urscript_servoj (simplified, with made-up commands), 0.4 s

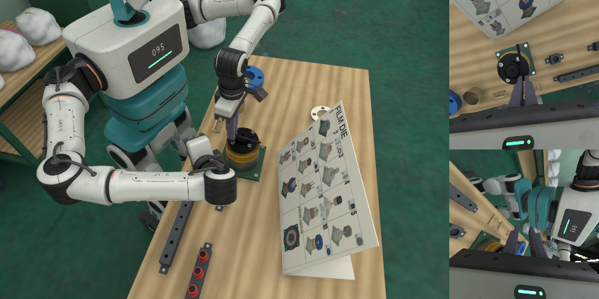R joints 93 38 -94 74 -30 111 -14, 369 -150 233, -75 43 -50, -44 25 87, 26. L joints 108 12 -97 95 -72 86 -88, 410 -4 169, 0 0 -100, 20 -98 0, 5. Torso joints 387. Base. Camera 734 -472 824, -37 49 -79, 82 58 -3
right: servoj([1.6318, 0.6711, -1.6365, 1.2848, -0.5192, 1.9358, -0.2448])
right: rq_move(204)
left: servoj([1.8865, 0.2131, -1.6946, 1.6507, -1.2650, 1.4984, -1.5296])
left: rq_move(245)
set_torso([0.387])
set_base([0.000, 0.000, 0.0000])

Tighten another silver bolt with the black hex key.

right: servoj([1.6327, 0.6714, -1.6361, 1.2850, -0.5186, 1.9362, -0.2440])
left: servoj([1.9630, 0.1946, -1.7800, 1.6419, -1.1962, 1.4284, -0.6146])
left: rq_move(255)
set_base([0.000, 0.000, 0.0004])
